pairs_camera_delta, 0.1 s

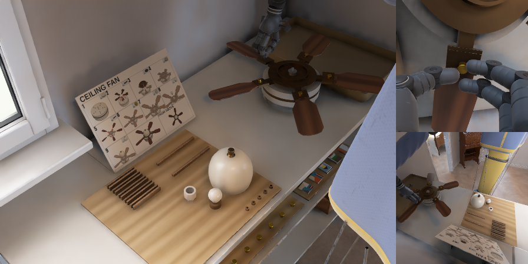R 284 -330 1955, -13 82 56, -67 34 -66, 3, tips 0 -15 159, 15 15 161, -15 6 158. Base. Camera 1996, -3 -75 -66

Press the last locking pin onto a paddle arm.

position x=-1 y=+0 z=+0 grip=-3 thumb thumb_x=+0 thumb_y=+5 thumb_z=-3 index index_x=+0 index_y=-7 index_z=-3 middle middle_x=+0 middle_y=+1 middle_z=+0 | base forward=+0 left=+0 turn_left=+0.0
